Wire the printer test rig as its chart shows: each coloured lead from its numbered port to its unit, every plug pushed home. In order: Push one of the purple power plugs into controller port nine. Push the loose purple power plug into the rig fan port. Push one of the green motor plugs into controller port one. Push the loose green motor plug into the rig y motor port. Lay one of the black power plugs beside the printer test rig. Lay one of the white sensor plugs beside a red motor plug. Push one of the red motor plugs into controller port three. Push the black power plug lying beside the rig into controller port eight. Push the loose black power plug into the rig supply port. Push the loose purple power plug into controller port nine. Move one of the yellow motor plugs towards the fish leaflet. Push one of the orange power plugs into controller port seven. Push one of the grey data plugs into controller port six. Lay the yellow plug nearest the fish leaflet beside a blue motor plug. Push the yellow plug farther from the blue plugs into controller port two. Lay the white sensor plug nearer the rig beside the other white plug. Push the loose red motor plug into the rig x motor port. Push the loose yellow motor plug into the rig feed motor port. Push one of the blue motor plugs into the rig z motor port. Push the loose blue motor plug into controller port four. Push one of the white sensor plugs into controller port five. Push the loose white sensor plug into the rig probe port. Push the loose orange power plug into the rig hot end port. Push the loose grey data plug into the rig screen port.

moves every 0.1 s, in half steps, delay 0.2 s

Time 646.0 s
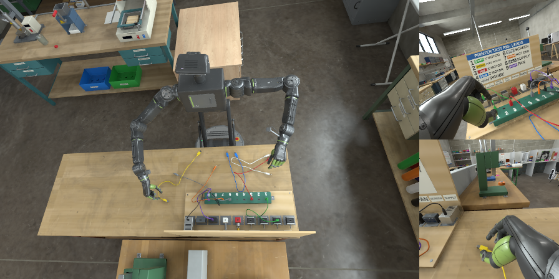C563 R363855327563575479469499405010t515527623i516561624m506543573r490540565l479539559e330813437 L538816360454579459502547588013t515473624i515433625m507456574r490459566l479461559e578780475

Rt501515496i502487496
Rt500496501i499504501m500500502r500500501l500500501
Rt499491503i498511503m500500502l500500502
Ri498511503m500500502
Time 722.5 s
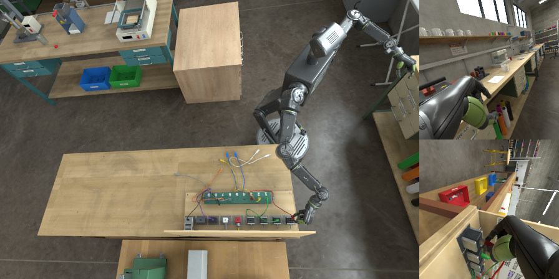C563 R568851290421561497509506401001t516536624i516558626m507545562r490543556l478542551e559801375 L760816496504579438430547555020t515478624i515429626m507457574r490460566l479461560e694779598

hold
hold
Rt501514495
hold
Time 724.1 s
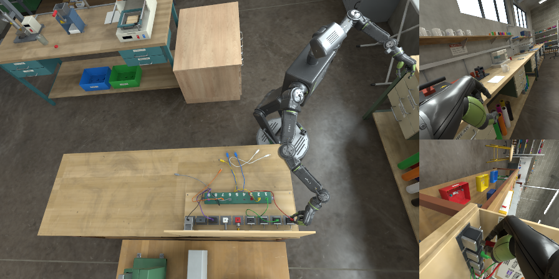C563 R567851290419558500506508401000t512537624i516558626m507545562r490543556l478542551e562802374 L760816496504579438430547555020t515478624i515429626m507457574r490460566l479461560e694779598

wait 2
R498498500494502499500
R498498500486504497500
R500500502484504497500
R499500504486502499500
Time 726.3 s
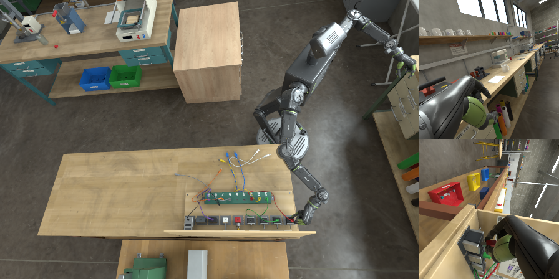C563 R567853290420559496503496400000t508539623i521556625m507545562r490543556l478542551e561803375 L760816496504579438430547555020t515478624i515429626m507457574r490460566l479461560e694779598

R496500501t509506499i500495498m500500501
R494500501t506508498r500499501l500500501
R493502503m500500502
R494502501t504507498
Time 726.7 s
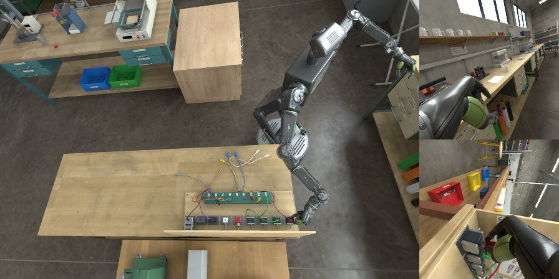C563 R566853289419559496503496400000t511536624i516558626m507545563r490543556l478542551e561803375 L760816496504579438430547555020t515478624i515429626m507457574r490460566l479461560e694779598

R498504502r500500501l501499501
R500506502t503508498i501492498
R500506502t504510497i502491497l501500500
Rt504511497i502489497m500500499r500501499
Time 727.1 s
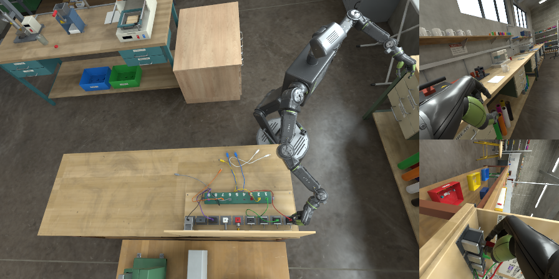C563 R566853289419559496503496400001t512536624i516558625m507545564r490542557l478541552e560804375 L760816496504579438430547555020t515478624i515429626m507457574r490460566l479461560e694779598

Rt504511497i502487496l500501499
Rt504512496i502486495
Rt504513496m500500499r499500499
hold
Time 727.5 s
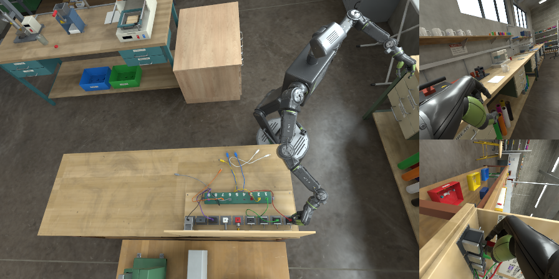C563 R566853289419559496503496400000t512537624i516559626m507545563r490543557l478542552e561804375 L760816496504579438430547555020t515478624i515429626m507457574r490460566l479461560e694779597

R500500502
R500494502
hold
Rt504511496i502488496
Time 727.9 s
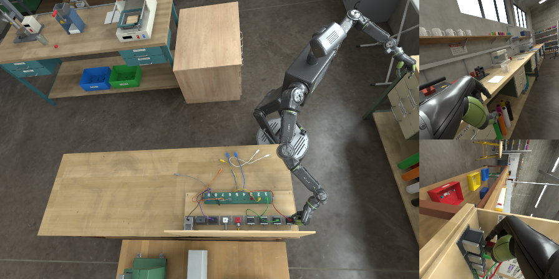C563 R566853289419559496503496400000t512537624i516558626m507545563r489543556l478542551e560804375 L760816496504579438430547555020t515478624i515429626m507457574r490460566l479461560e694779597

R498496502t503507498i501492498
R495496503t503506498i501494498m500500501
Rt502506498m500500502r500499501l501499501
R498498502r500499502
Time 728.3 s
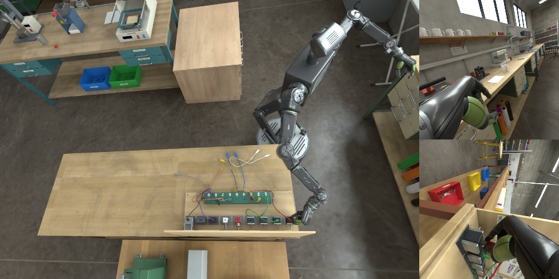C563 R566853289420559496503496400001t513536624i516558626m507545563r489543556l478542551e560803375 L760816496504579438430547555020t515478624i515429626m507457574r490460566l479461560e694779598

Rt501507498m500499502
hold
hold
R498500502
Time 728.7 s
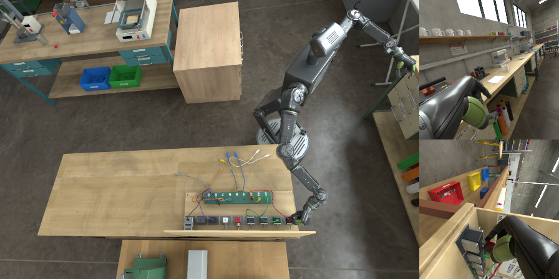C563 R565853289420559496503496400001t513536624i516559626m507545565r490542558l479541552e560803375 L760816496504579438430547555020t515478624i515429626m507457574r490460566l479461560e694779598

R500502502
R500502502502500502500
R502502500500500508500
R502504500499500514500t501507498i501491497
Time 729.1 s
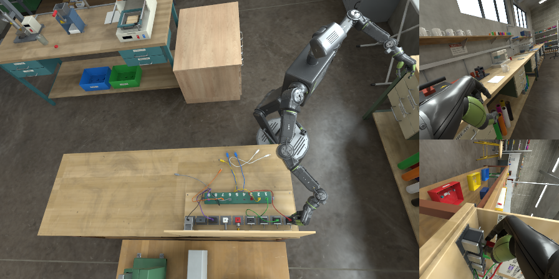C563 R565853289419559496503496400000t512536624i516559626m507544565r490542558l479541552e561804375 L760816496504579438430547555020t515478624i515429626m507457574r490460566l479461560e694779598

R504506501501500516500t501509498i501490497m500501499r500501499
R504506501500500518500t502510497i502489496m500501498l500500499
R506506501501498516500t503511497i502487496r500501498l500501499
R504504503500498510500t503512496i502486495
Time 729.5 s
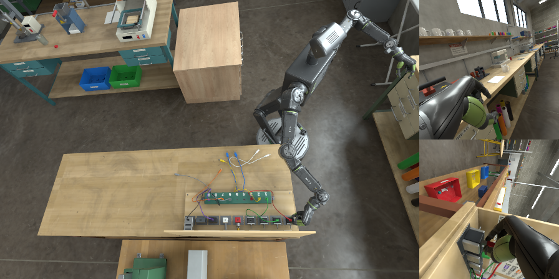C563 R566854289415552496503497400000t511536624i516559626m507544565r490542558l479541552e564805375 L760816496504579438430547555020t515478624i515429626m507457574r490460566l479461560e694779597

Rt504513496m500500499
Ri503486495
Rt504512496
Rt504515495i503482494
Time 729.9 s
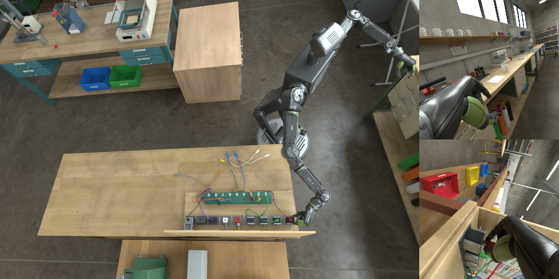C563 R566854289411545495504497400000t511537624i516559626m507545563r490543556l478542551e568807375 L760816496504579438430547555020t515478624i515429626m507457574r490460566l479461560e694779597

Rt505524490i504474488
R501502504t506527488i505470485
R501502506t506527488
R500504508i506469485
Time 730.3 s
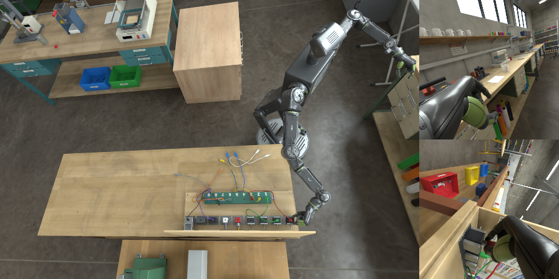C563 R566854289411544495504497400000t511538623i516558626m507545563r490543556l478542551e568807375 L760816496504579438430547555020t515478624i515429626m507457574r490460566l479461560e694779598

R500504508
R500506508t507526488i506469485
R500506508
hold
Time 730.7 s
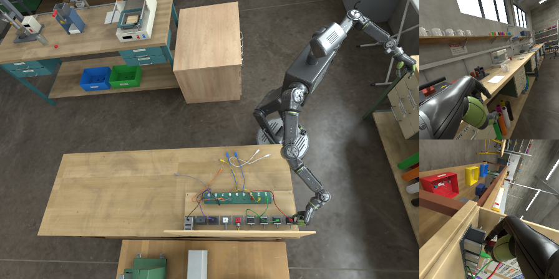C563 R566854289411544495504496400000t510540623i516559626m507545563r490543556l478542551e567807375 L760816496504579438430547555020t515478624i515429626m507457574r490460566l479461560e694779598

hold
R498504508
Rt508524489i506468484l500500499
hold
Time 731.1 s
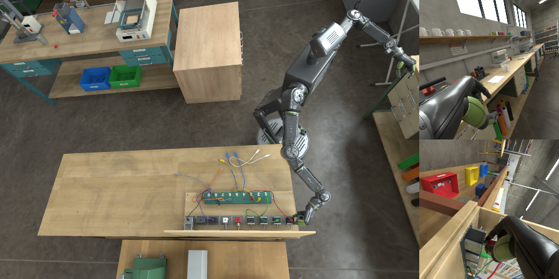C563 R566855289411544495504496400000t510540623i516560626m507545563r490543556l478542551e567807375 L760816496504579438430547555020t515478624i515429626m507457574r490460566l479461560e694779598

hold
hold
hold
R500504510495502497500
R500504510487502495500
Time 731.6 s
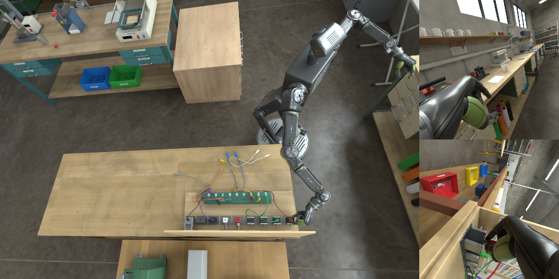C563 R566855289411544495504496400000t510541623i516560626m507545563r490543556l478542551e567807375 L760816496504579438430547555020t515478624i515429626m507457574r490460566l479461560e694779598

R498504510483500494500
R498506510485500495500t508523490
R500506510490496498500
R500508508496494499500
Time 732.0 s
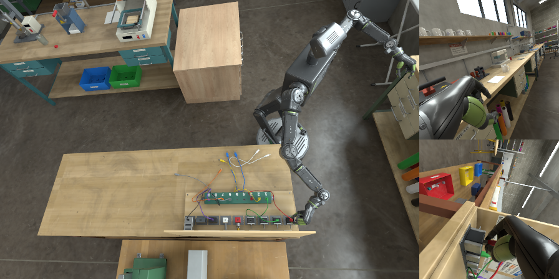C563 R566854290412546490504486401000t510541623i516560626m507545563r490543556l478542551e564808376 L760816496504579438430547555020t515478624i515429626m507457574r490460566l479461560e694779598

R498510508500502498500
R499510506500514498500
R501508506500508498500
R501506506502498500500
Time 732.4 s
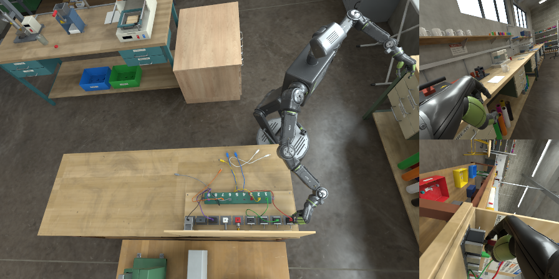C563 R566855290412546487505482402000t511540623i516560626m507545563r490543556l478542551e563808376 L760816496504579438430547555020t515478624i515429626m507457574r490460566l479461560e694779598

R498506508502494500500
hold
hold
hold
